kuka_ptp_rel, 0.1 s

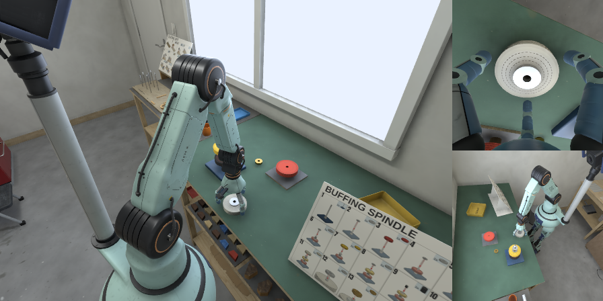R joints -8 32 128 -3 15 -55, 368 54 28, 0 0 -100, 40 92 -1, 115, tips 0 -66 147, 57 32 147, -57 32 147. Torso joints 318. Base. Camera -147 -400 824, 58 54 -61, 64 -76 -6

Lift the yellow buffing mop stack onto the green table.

PTP_REL {A1 -0.23, A2 -2.15, A3 -0.15, A4 0.31, A5 2.34, A6 0.42}
GRIP(115.6)
